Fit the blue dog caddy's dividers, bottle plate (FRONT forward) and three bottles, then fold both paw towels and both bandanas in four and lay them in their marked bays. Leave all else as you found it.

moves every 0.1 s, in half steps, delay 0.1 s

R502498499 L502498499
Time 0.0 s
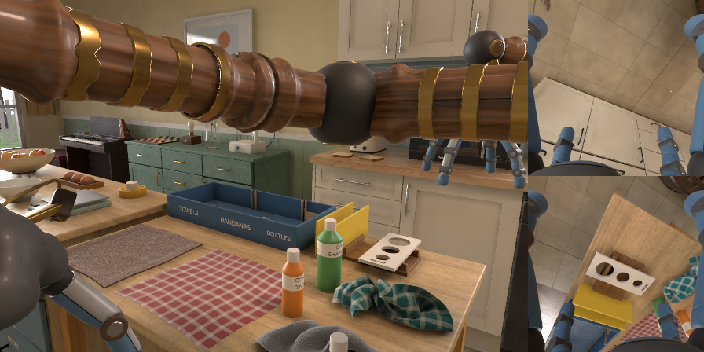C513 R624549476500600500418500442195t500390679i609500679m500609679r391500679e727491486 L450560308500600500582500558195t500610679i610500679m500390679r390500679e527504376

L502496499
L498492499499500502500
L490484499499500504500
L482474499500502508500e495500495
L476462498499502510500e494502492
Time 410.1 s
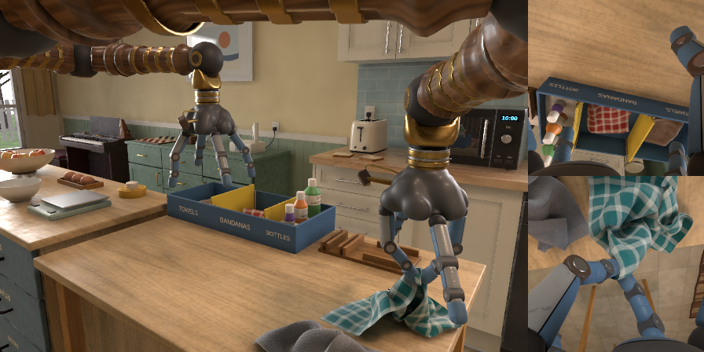C513 R563574397500600500600500496000t500495676i646500658m500514678r354500658e537481298 L466553489500600500408500461193t500602682i643500660m500390679r358500661e371479532

Lt500510496
hold
Lt500499500m500501500
L499500498t500488501m500507500
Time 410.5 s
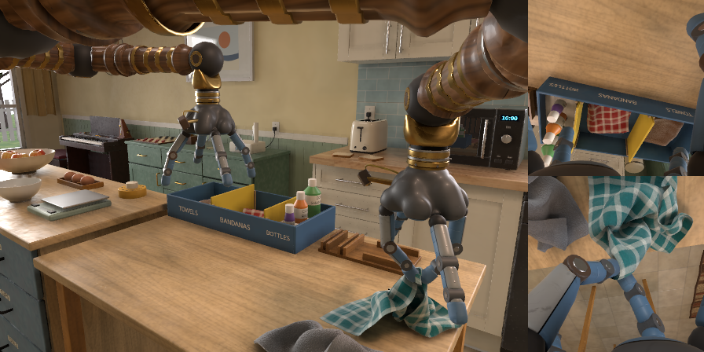C513 R563574397500600500600500496000t500495676i646500658m500514678r354500658e537481298 L466553489500600500408500461195t500611678i646500657m500390679r355500658e371479532

L503500495500498500500t500486501m500512500
L509502490500496500500t500489500m500511500
L517506484500494500500t500493499m500510499
L523510477500492500500t500495499m500511499
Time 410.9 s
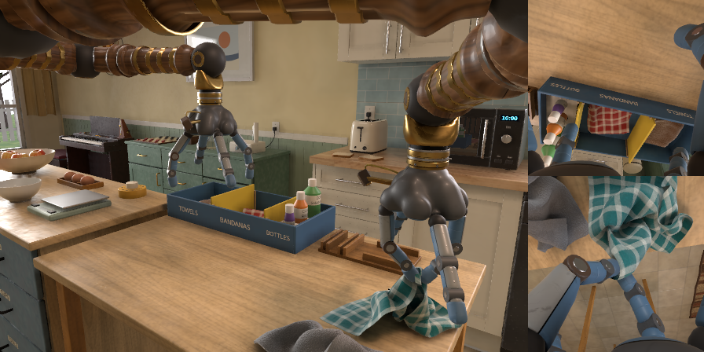C513 R563574397500600500600500496000t500495676i646500658m500514678r354500658e537481298 L469554487500600500409500459173t500596679i646500657m500404679r355500658e374480531

L528510474500490500500t500496500m500511500
L529510475501490498500t500494500m500512500
L529510475501490498500t500493500m500513500e539504485
L529510475501490498500t500492500m500512500
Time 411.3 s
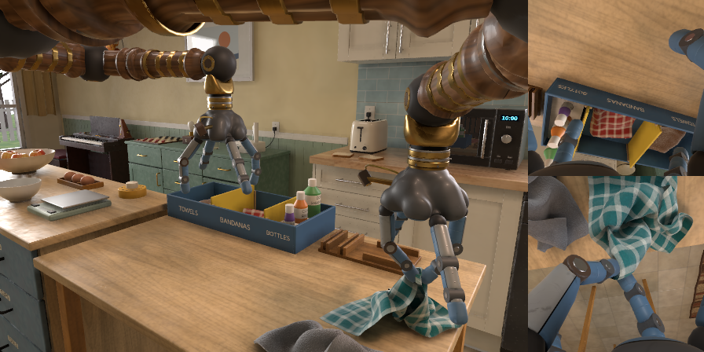C513 R563574397500600500600500496000t500495676i646500658m500514678r354500658e537481298 L476557482500600500412500452151t500589679i646500657m500418679r355500658e382481528

L529510475500490500500t500492500m500512500
L528512472500490500500t500492500m500512500
L528510472501490498500t500492500m500512500
L529510475501490498500t500492500m500512500
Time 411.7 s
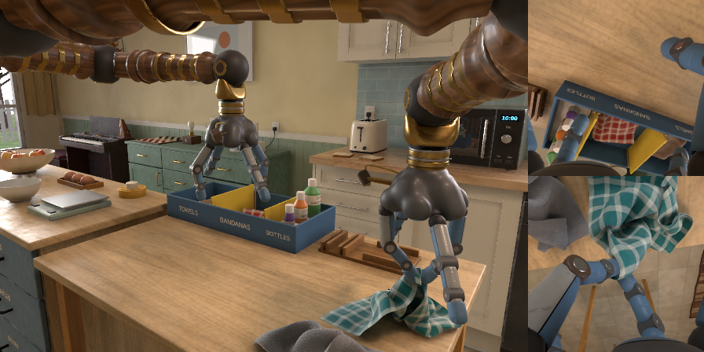C513 R563574397500600500600500496000t500495676i646500658m500514678r354500658e537481298 L483560476500600500417500445127t500579679i646500657m500432679r355500658e391483524

L529510475501490498500t500491500m500512500e536508481
L529510475500490500500t500491500m500512500e539504479
L528510474500490500500t500489500m500512500e537508479
L528510472499490498500t500488500m500512500e535512478
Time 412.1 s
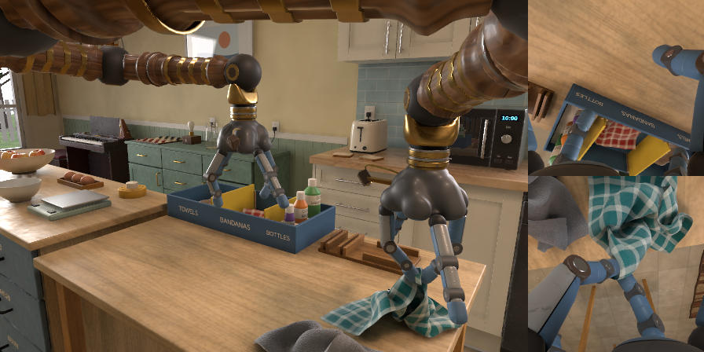C513 R563574397500600500600500496000t500495676i646500658m500514678r354500658e537481298 L490562470499600500421500438101t500567679i646500657m500446679r355500658e399485520

L530510473499490498500t500488500m500512500e537506477
L529512475501490498500t500488500m500512500e538512475
L529510475501490498500t500488500m500512500e538514473
L529508475500490500500t500488500m500512500e536506474
